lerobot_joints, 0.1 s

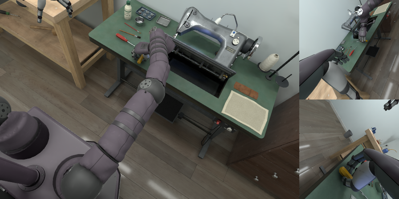R joints 2 76 38 44 -17 59 -98, 754 36 777, 25 14 -96, -30 95 6, 16, tips 16 26 139, 22 57 140, 4 56 141, -13 52 136, -27 54 120. L joints 29 1 15 103 10 45 -53, 519 379 1024, 0 0 -100, -88 48 0, 114, tips 15 25 137, 21 -109 140, 4 -110 141, -13 -110 136, -28 -109 119. Torso joints 458. Camera 80 -315 1646, 47 16 -87, 53 -84 14
{"right_j1.pos": 2.1, "right_j2.pos": 76.5, "right_j3.pos": 38.4, "right_j4.pos": 44.5, "right_j5.pos": -16.6, "right_j6.pos": 59.2, "right_j7.pos": -97.6, "right_grip.pos": 14, "right_thumb_x.pos": 16.0, "right_thumb_y.pos": 25.7, "right_thumb_z.pos": 139.1, "right_index_x.pos": 21.8, "right_index_y.pos": 57.3, "right_index_z.pos": 140.5, "right_middle_x.pos": 4.4, "right_middle_y.pos": 56.2, "right_middle_z.pos": 140.5, "right_ring_x.pos": -12.6, "right_ring_y.pos": 52.1, "right_ring_z.pos": 136.4, "right_little_x.pos": -27.2, "right_little_y.pos": 53.8, "right_little_z.pos": 120.4, "left_j1.pos": 29.3, "left_j2.pos": 1.4, "left_j3.pos": 15.4, "left_j4.pos": 103.1, "left_j5.pos": 9.6, "left_j6.pos": 44.7, "left_j7.pos": -53.4, "left_grip.pos": 100, "left_thumb_x.pos": 14.7, "left_thumb_y.pos": 24.6, "left_thumb_z.pos": 137.3, "left_index_x.pos": 21.0, "left_index_y.pos": -109.5, "left_index_z.pos": 140.5, "left_middle_x.pos": 4.1, "left_middle_y.pos": -109.7, "left_middle_z.pos": 140.9, "left_ring_x.pos": -12.8, "left_ring_y.pos": -110.1, "left_ring_z.pos": 136.1, "left_little_x.pos": -27.8, "left_little_y.pos": -109.4, "left_little_z.pos": 119.0, "t1.pos": 457.9}

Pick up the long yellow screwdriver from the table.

{"right_j1.pos": 2.0, "right_j2.pos": 76.5, "right_j3.pos": 38.4, "right_j4.pos": 44.3, "right_j5.pos": -16.7, "right_j6.pos": 59.4, "right_j7.pos": -97.6, "right_grip.pos": 1, "right_thumb_x.pos": 17.5, "right_thumb_y.pos": 56.0, "right_thumb_z.pos": 128.3, "right_index_x.pos": 20.0, "right_index_y.pos": 39.5, "right_index_z.pos": 132.6, "right_middle_x.pos": 4.7, "right_middle_y.pos": 46.1, "right_middle_z.pos": 136.3, "right_ring_x.pos": -11.9, "right_ring_y.pos": 46.1, "right_ring_z.pos": 133.4, "right_little_x.pos": -27.2, "right_little_y.pos": 53.1, "right_little_z.pos": 120.4, "left_j1.pos": 29.3, "left_j2.pos": 1.4, "left_j3.pos": 15.4, "left_j4.pos": 103.1, "left_j5.pos": 9.6, "left_j6.pos": 44.7, "left_j7.pos": -53.4, "left_grip.pos": 100, "left_thumb_x.pos": 14.7, "left_thumb_y.pos": 24.7, "left_thumb_z.pos": 137.9, "left_index_x.pos": 20.9, "left_index_y.pos": -109.6, "left_index_z.pos": 140.4, "left_middle_x.pos": 4.2, "left_middle_y.pos": -109.8, "left_middle_z.pos": 140.9, "left_ring_x.pos": -12.7, "left_ring_y.pos": -109.8, "left_ring_z.pos": 135.8, "left_little_x.pos": -27.8, "left_little_y.pos": -111.2, "left_little_z.pos": 118.0, "t1.pos": 457.9}
